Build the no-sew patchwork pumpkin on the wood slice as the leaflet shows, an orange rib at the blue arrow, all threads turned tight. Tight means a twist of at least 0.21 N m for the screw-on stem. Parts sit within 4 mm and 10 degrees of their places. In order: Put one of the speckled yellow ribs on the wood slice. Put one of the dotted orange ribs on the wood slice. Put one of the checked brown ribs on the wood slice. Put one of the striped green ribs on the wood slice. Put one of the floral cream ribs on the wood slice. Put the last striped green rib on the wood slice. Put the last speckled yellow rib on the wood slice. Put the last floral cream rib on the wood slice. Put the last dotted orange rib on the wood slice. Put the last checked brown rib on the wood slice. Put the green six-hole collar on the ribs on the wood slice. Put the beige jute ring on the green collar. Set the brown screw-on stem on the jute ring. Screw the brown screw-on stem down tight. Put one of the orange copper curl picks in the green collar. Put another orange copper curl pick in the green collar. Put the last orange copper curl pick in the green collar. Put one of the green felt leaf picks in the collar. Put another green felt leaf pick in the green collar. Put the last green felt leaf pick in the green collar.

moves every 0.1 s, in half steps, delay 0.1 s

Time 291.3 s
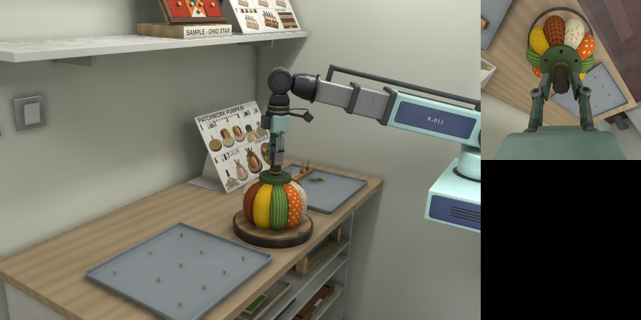C519 R528611575500600500530500405037e553559574

R500500500500372500500
R500500500500364500500
R500500500500360500500
R500500500500360500500
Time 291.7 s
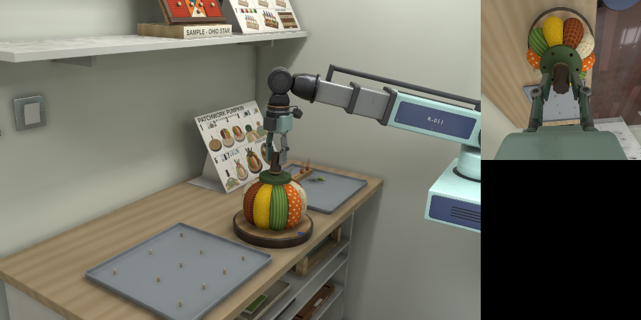C519 R528611575500600500581500441037e553559574

R500500500500358500500
R500500500500358500500
R500500500500358500500
R500500500500360500500
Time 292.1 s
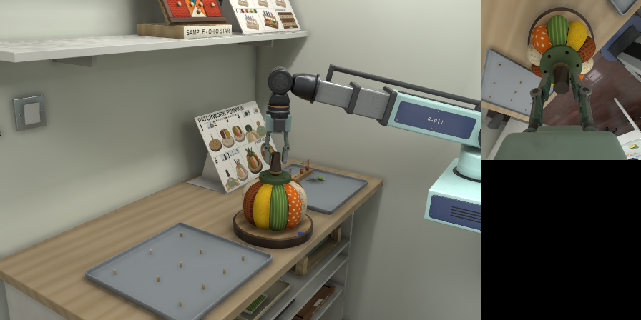C519 R528611575500600500599500515037e553559574

R500500500500360500500
R500500500500360500500
R500500500500358500500
R500500500500358500500
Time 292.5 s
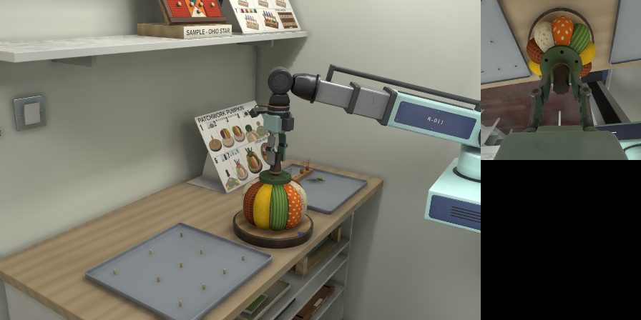C519 R528611575500600500560500580037e553559574

R500500500500358500500
R500500500500358500500
R500500500500360500500
R500500500500360500500
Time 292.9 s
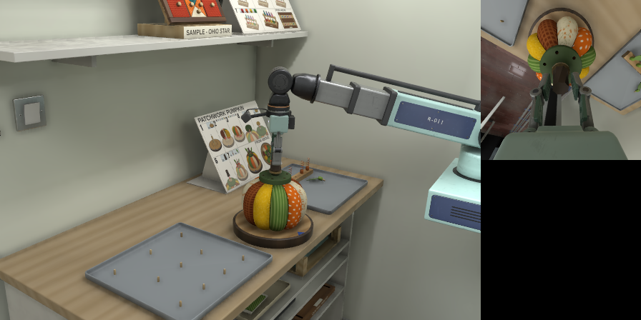C519 R528611575500600500487500599037e553559574

R500500500500360500500
R500500500500358500500
R500500500500358500500
R500500500500358500500
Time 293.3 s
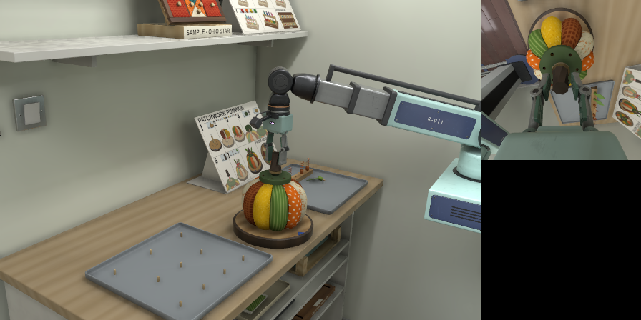C519 R528611575500600500421500562037e553559574

R500500500500358500500
R500500500500358500500
R500500500500360500500
R500500500500362500500
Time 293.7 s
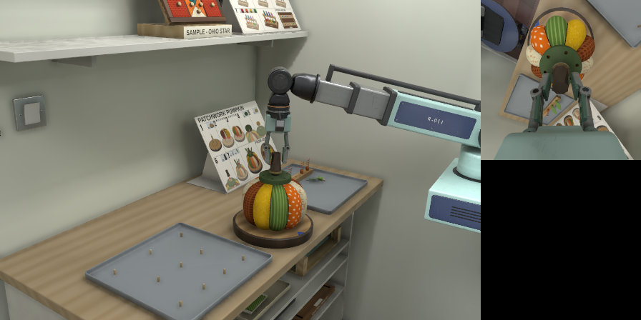C519 R528611575500600500401500489037e552559574

R500500500500380500500
R500500500500404500500
R500500500500440500500
R500500500500468500500
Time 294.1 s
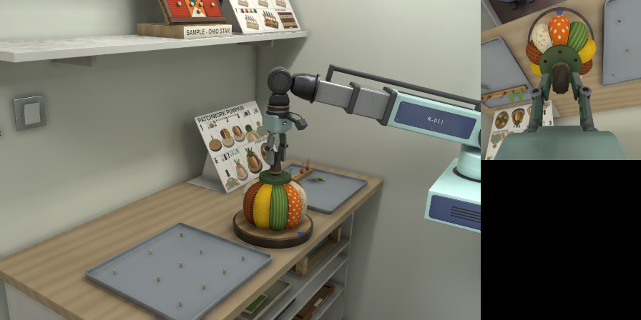C519 R528611575500600500430500428037e552559574

hold
R500500500500496500463
hold
hold
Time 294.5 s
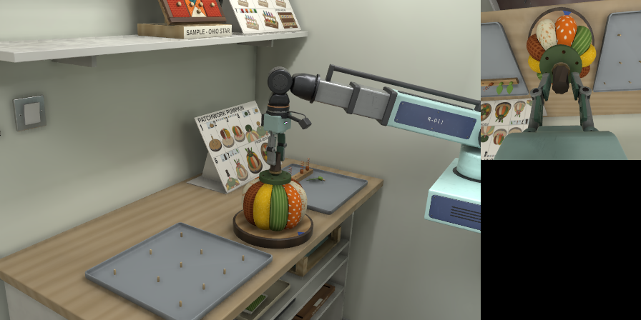C519 R528611575500600500441500419037e552559574

hold
hold
hold
hold
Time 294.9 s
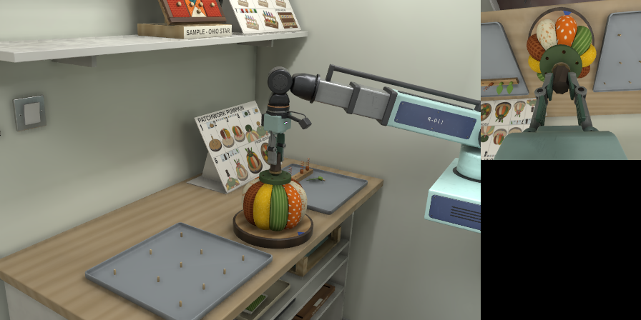C519 R528611575500600500441500419026e552559574

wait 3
R498500499
hold
hold
R498500499500522500500
R498500499500546500500
R498500499500582500500
R498500499500610500500
R498500499500628500500
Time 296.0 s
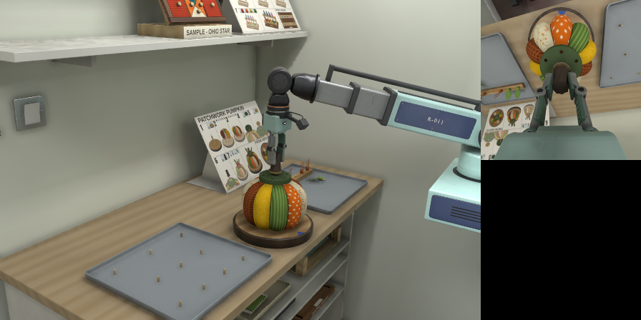C519 R528611575500600500426500433026e552560574

R498500499500638500500
R498500499500640500500
R498500499500642500500
R498500499500642500500
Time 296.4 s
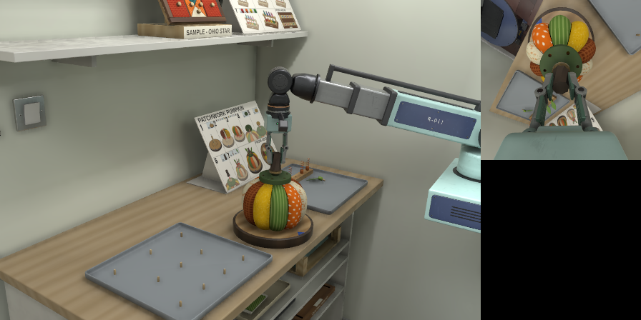C519 R528611575500600500400500498026e552560574

R496500499500644500500
R496500499500644500500
R496500499500644500500
R496500501500642500500
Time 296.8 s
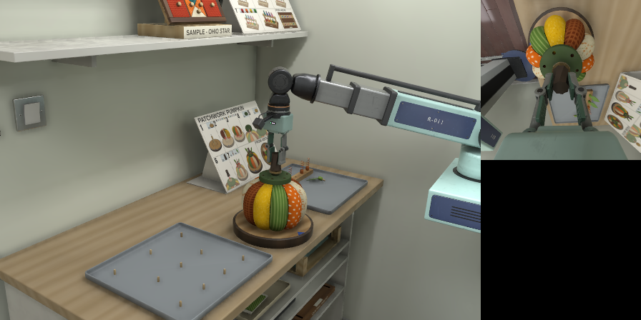C519 R528611575500600500427500569026e553560574

R496500501500642500500
R496500501500642500500
R496500501502642501500
R496500501502642501500
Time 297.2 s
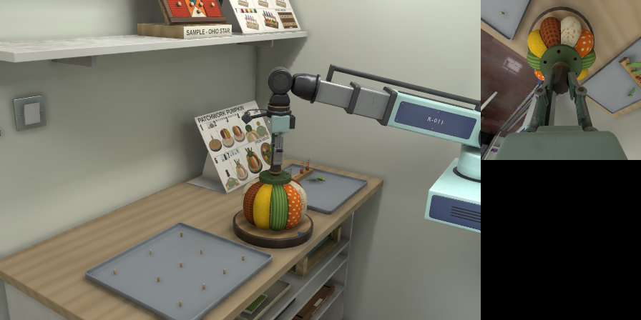C519 R528611575500600500496500600026e553560574

R496500501502644501500
R496500501502644501500
R496500501502644501500
R496500501500642500500
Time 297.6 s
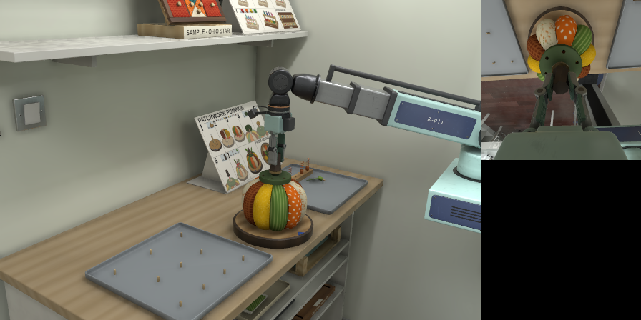C519 R528611575500600500567500574026e553560574

R495500503500642500500
R497500503501642498500
R497500503501642498500
R497500501501644498500
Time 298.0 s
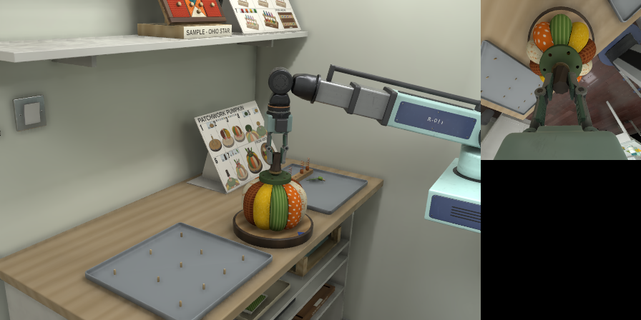C519 R528611575500600500600500506026e553560574

R497500501501644498500
R497500501501644498500
R497500501501640498500
R497500501500620500500
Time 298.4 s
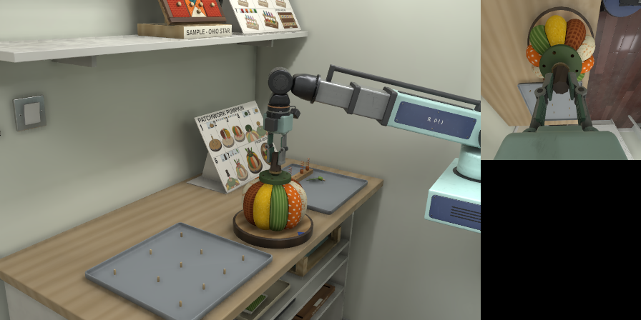C519 R528611575500600500575500434026e553560574

R497500501500596500511
R497500501500562500500
hold
R499500502500514500500
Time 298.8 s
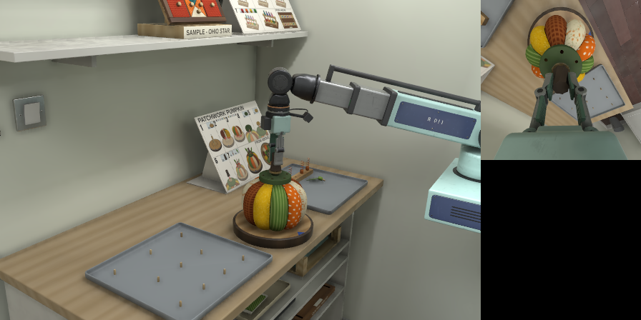C519 R528611575500600500527500404027e552560574

R502500501500502500500
R502500501500480500500
R500500500500454500500
R500500500500420500500
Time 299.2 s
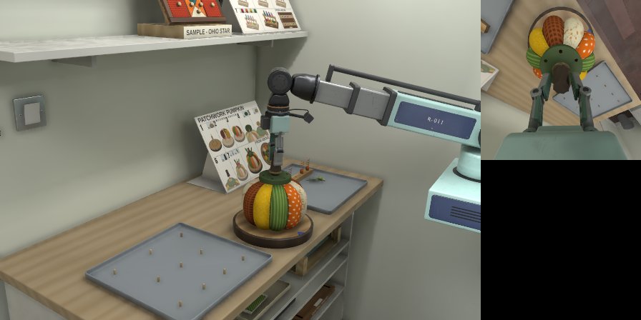C519 R528611575500600500524500403037e552560574

R500500500500392500500
R500500500500372500500
R500500500500364500500
R500500500500360500500
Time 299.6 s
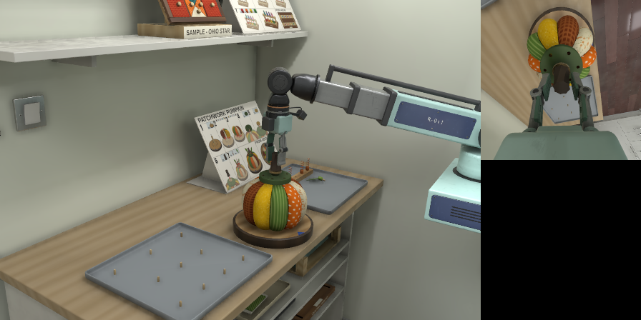C519 R528611575500600500569500427037e552560574

R500500500500360500500
R500500500500358500500
R500500500500358500500
R500500500500358500500
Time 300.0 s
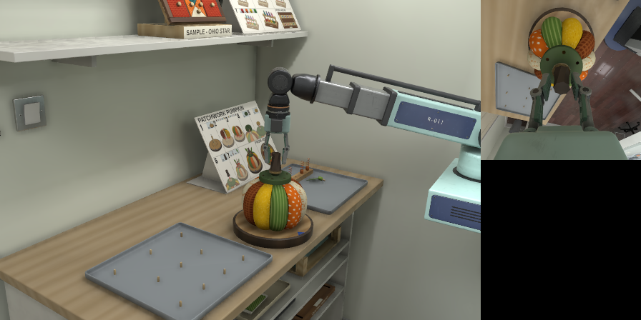C519 R528611575500600500600500495037e553560574

R500500500500360500500
R500500500500360500500
R500500500500360500500
R500500500500358500500
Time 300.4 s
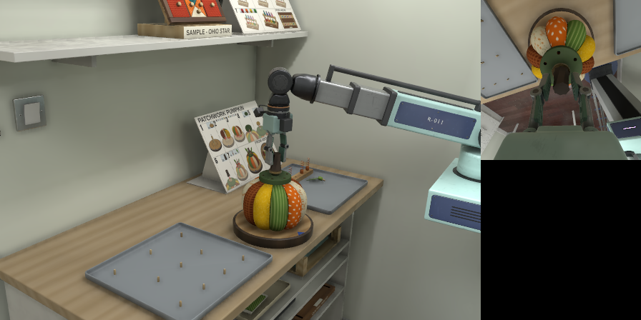C519 R528611575500600500575500567037e553560574

R500500500500358500500
R500500500500358500500
R500500500500358500500
R500500500500360500500
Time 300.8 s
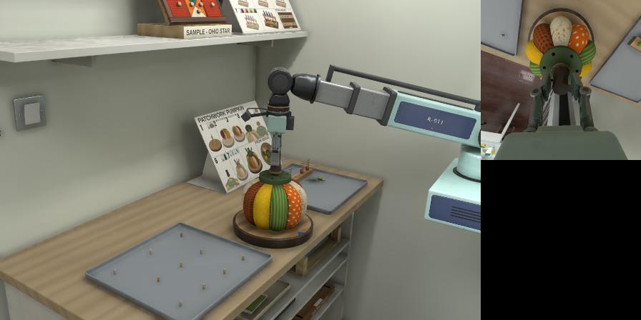C519 R528611575500600500506500600037e553560574

R500500500500360500500
R500500500500360500500
R500500500500358500500
R500500500500358500500
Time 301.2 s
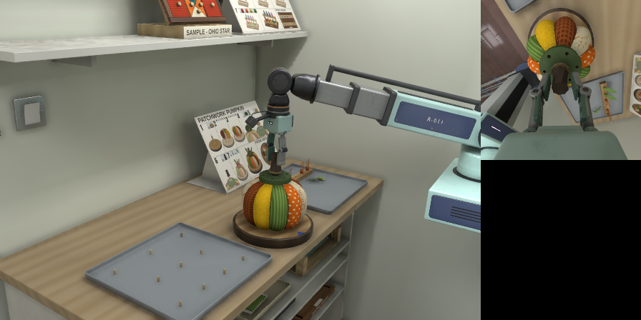C519 R528611575500600500435500576037e552560574

R500500500500358500500
R500500500500358500500
R500500500500358500500
R500500500500360500500
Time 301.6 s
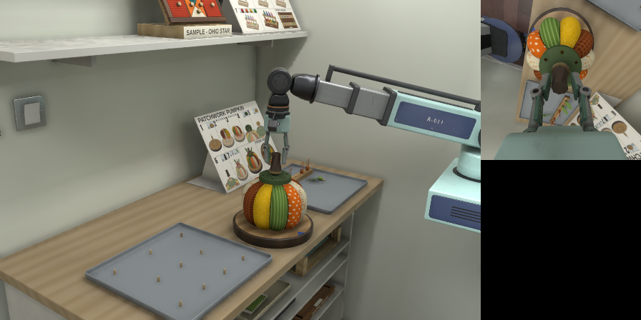C519 R528611575500600500400500508037e552560574

R500500500500362500500
R500500500500380500500
R500500500499404502500
R500500500499440502500
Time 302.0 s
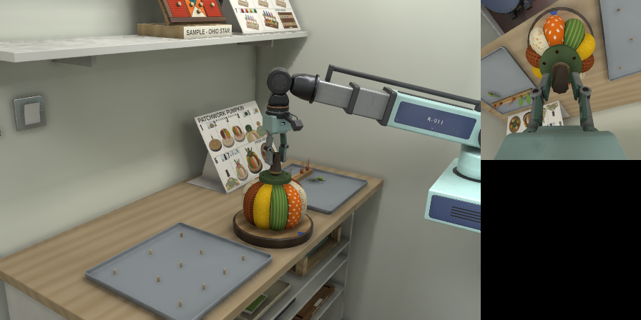C519 R528611575500600500422500438037e552560574

R500500500500468500500
hold
R500500500500496500463
hold
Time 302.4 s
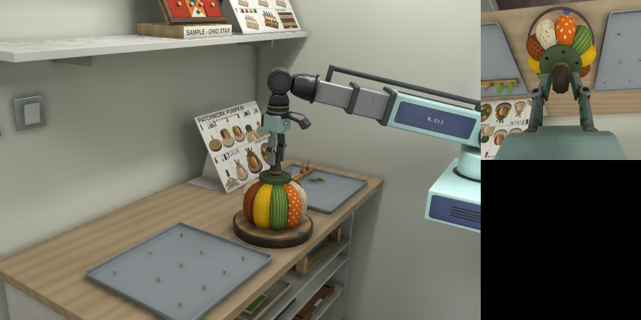C519 R528611575500600500440500420037e552560574

hold
hold
hold
hold
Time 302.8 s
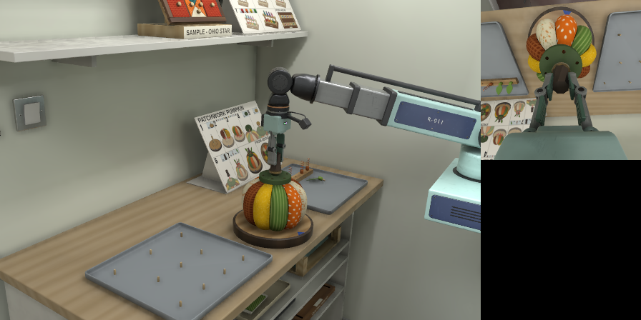C519 R528611575500600500441500419026e552560574

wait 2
R500500500500522500500
R500500500500546500500
R500500500500582500500
R498500499500610500500
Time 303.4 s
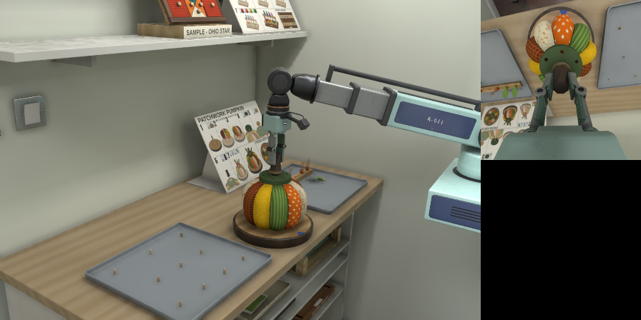C519 R528612575500600500430500429026e552560574

R498500499500628500500
R498500499500636500500
R498500499500640500500
R498500499500640500500
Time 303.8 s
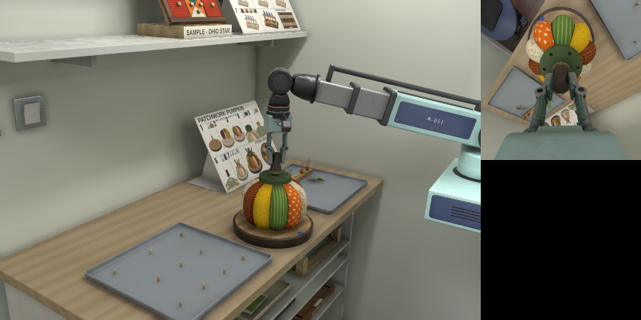C519 R528612576500600500401500489026e553560574

R496500499500642500500
R496500499500642500500
R496500499500642500500
R496500499500642500500
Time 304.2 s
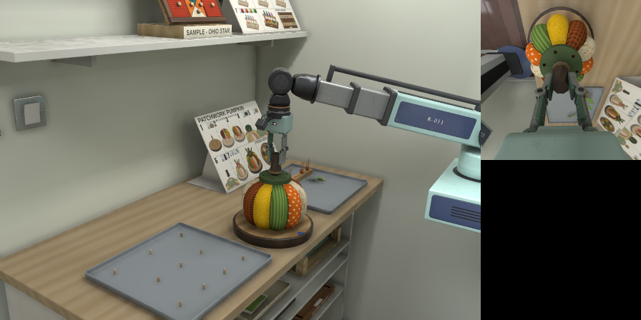C519 R528612575500600500422500562026e553560574

R496500499500640500500
R494500498500640500500
R494500500500642500500
R494500500500642500500
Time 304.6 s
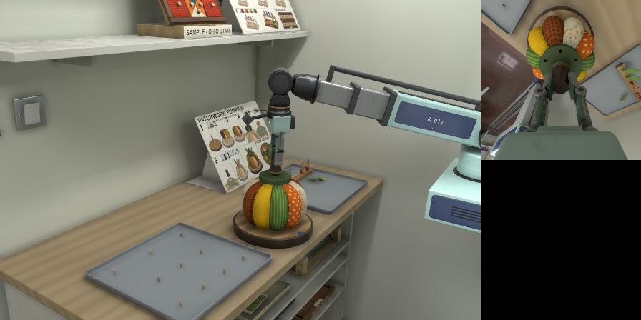C519 R529612575500600500487500599026e553560574

R496500501500642500500
R496500501500642500500
R497500503502642501500
R497500503502642501500
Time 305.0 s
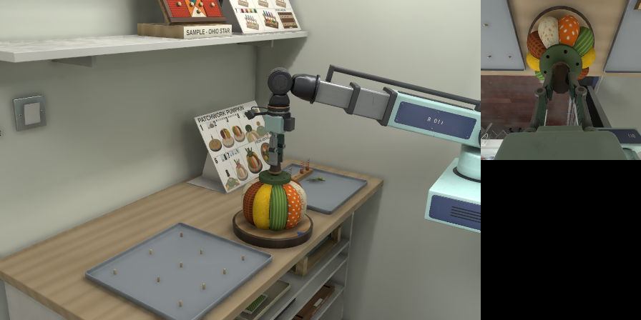C519 R528612575500600500560500580026e552560574

R497500503502642501500
R497500503502642501500
R497500503502642501500
R499500504502640501500
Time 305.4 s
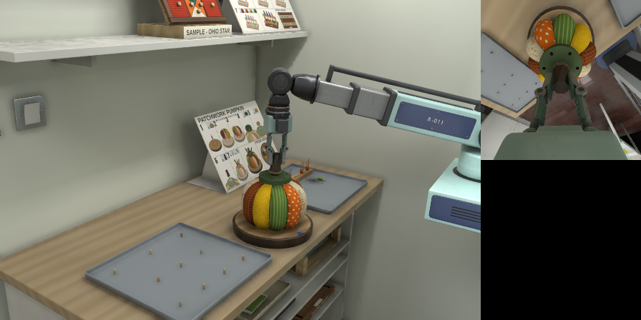C519 R528612575500600499599500514026e553560574

R499500504503640499500
R499500504503642499500
R499500504501642498500
R501500504501638498500
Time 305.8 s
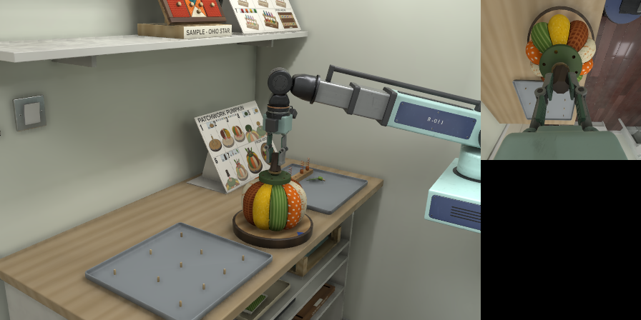C519 R528612575500600500581500441026e552560574

R501500504500620500500
R501500504500596500511
R501500503501562498500
hold
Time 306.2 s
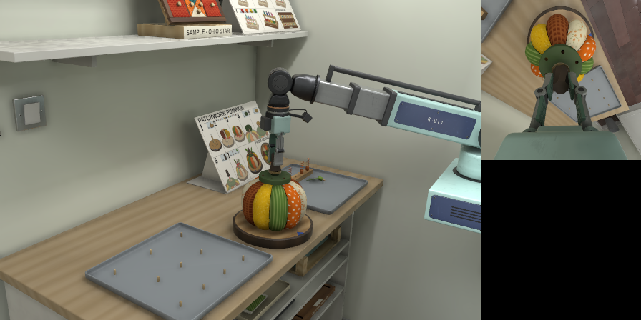C519 R528612575500600500530500405029e553560574

hold
R500500500500500500500
R500500500500480500500
R500500500500454500500
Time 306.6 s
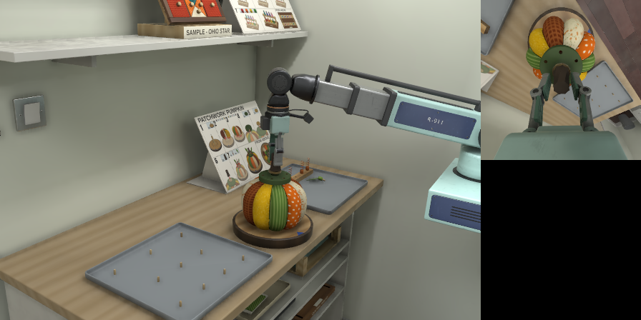C519 R528612575500600500522500403037e552560574

R500500500500420500500
R500500500500392500500
R500500500500372500500
R500500500500364500500
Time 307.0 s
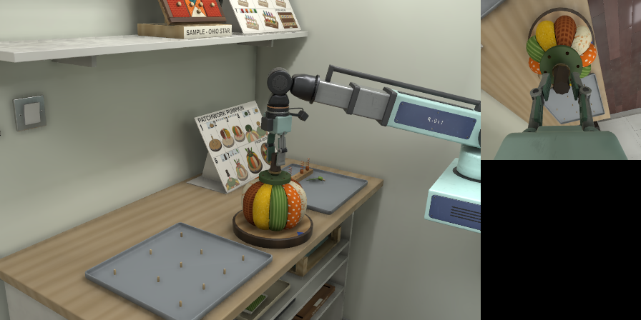C519 R528612575500600500562500421037e552560574

R500500500500360500500
R500500500500360500500
R500500500500358500500
R500500500498358499500
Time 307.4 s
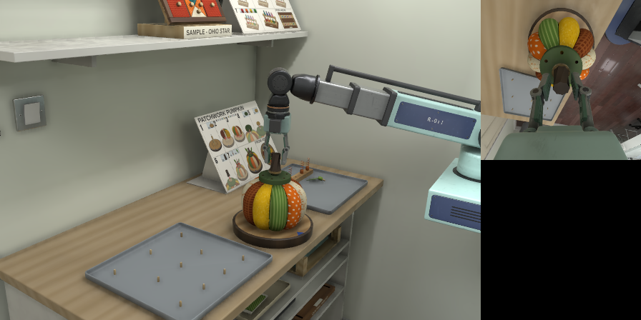C519 R528612575500600500599500486037e552560574

R500500500498358499500
R500500500500360500500
R500500500500360500500
R500500500500360500500
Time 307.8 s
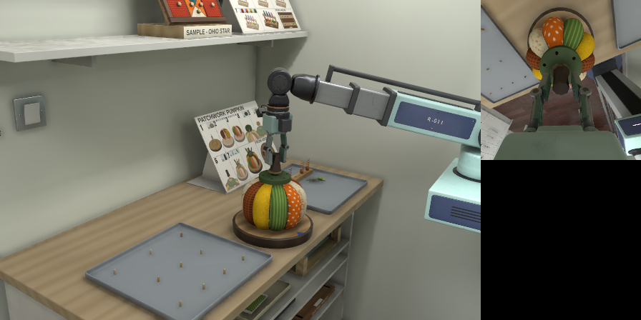C519 R528612575500600500581500559037e552560574

R500500500500358500500
R500500500500358500500
R500500500500358500500
R500500500500358500500
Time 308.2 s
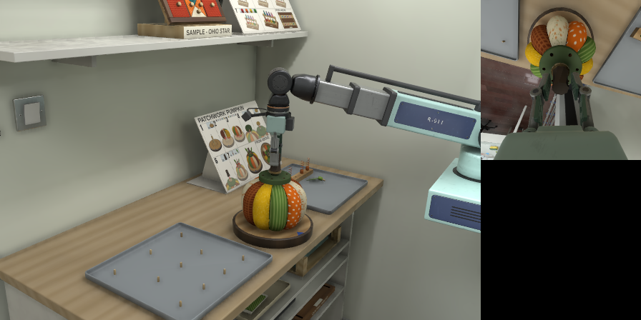C519 R528612575500600500516500599037e552560574

R500500500500358500500
R500500500500360500500
R500500500500360500500
R500500500500360500500
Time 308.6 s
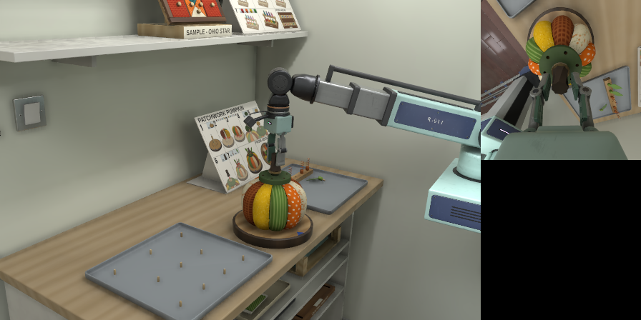C519 R528612575500600500442500582037e552560574

R500500500500358500500
R500500500500358500500
R500500500500358500500
R500500500500358500500
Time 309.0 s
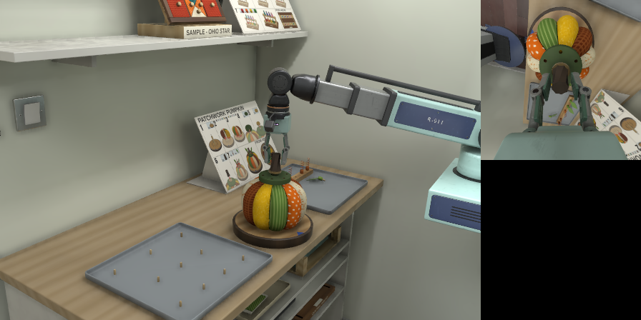C519 R528612575500600500402500518037e552560574

R500500500500358500500
R500500500500362500500
R500500500500380500500
R500500500500406500500
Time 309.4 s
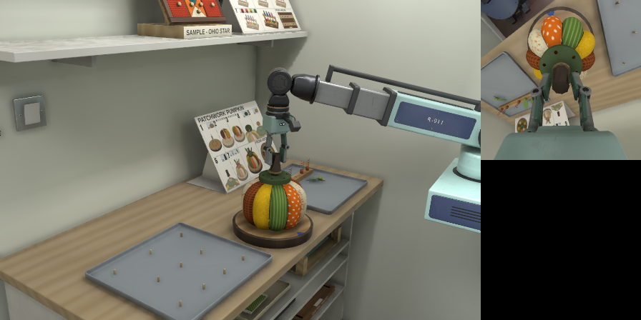C519 R528612575500600500417500444037e552560574

R500500500500440500500
hold
hold
R500500500500496500463
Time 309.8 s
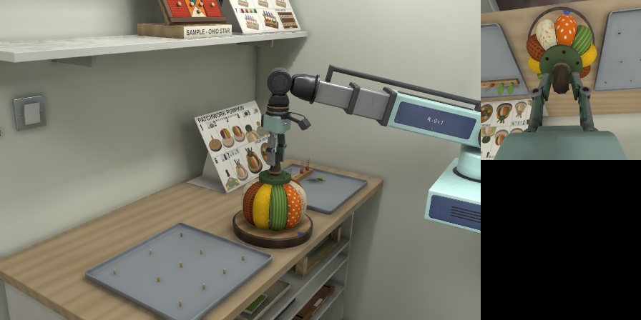C519 R528612575500600500440500420037e552560574

hold
hold
hold
hold
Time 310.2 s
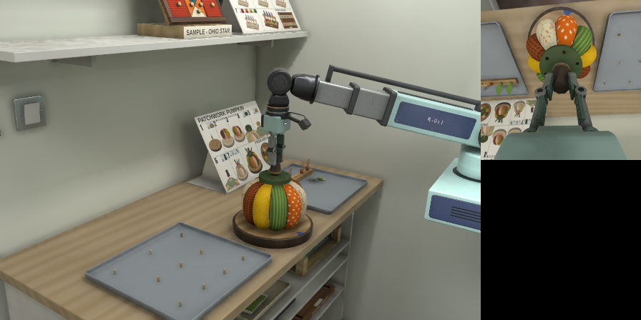C519 R528612575500600500441500420025e552560574

hold
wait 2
R500500500500520500500
R500500500500544500500
R500500500500578500500
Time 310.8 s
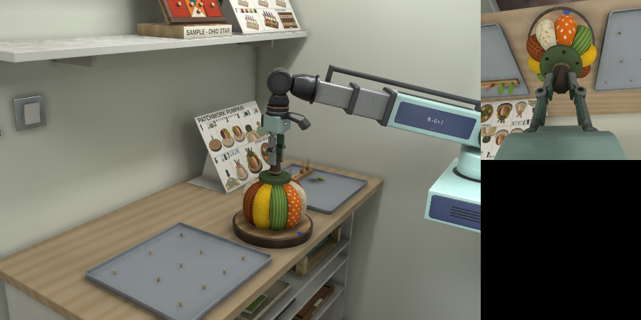C519 R528612575500600500437500423025e552560574

R500500500500606500500
R500500500500624500500
R500500500500632500500
R500500500500636500500
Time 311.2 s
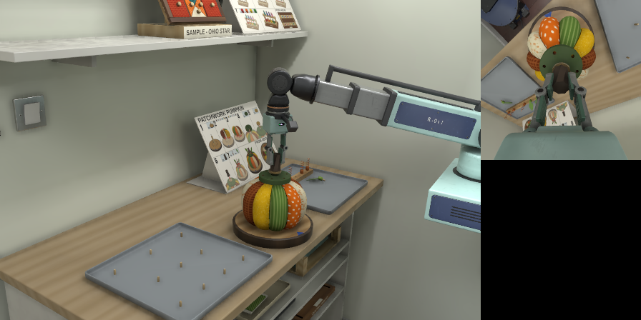C519 R528612575500600500405500468025e552560574

R500500500500636500500
R498500499500636500500
R498500499500636500500
R498500499500638500500
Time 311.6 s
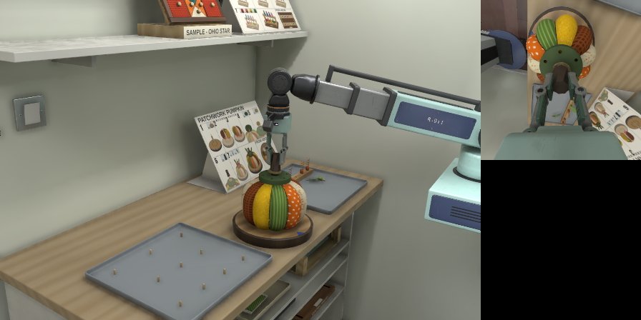C519 R528612575500600500409500541025e552560574

R498500499500638500500
R498500499500638500500
R497500501502634501500
R497500501502616501500
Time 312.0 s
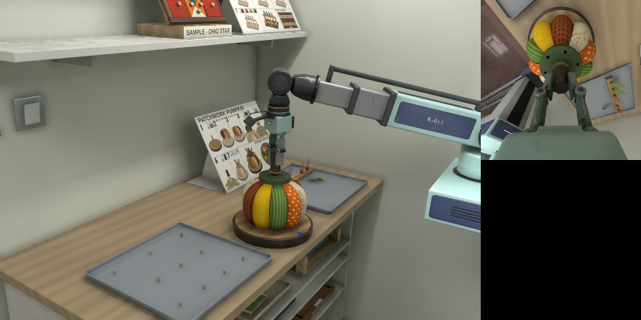C519 R528612575500600500462500592025e553560574

R497500501500594500500
R497500501500576500500
R497500501502564501500
R497500501502558501500
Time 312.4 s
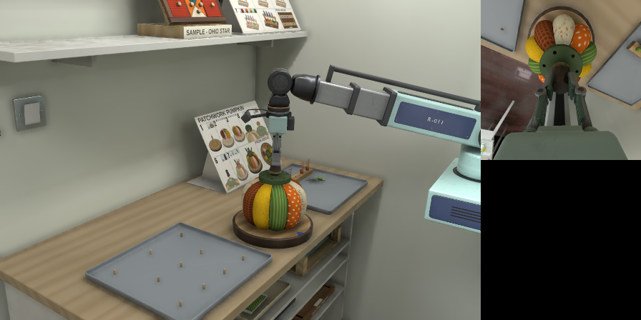C519 R528612575500600500513500599025e553560574

R497500501502554501500
R497500501502554501500
R497500503500554500500
R497500503500554500500
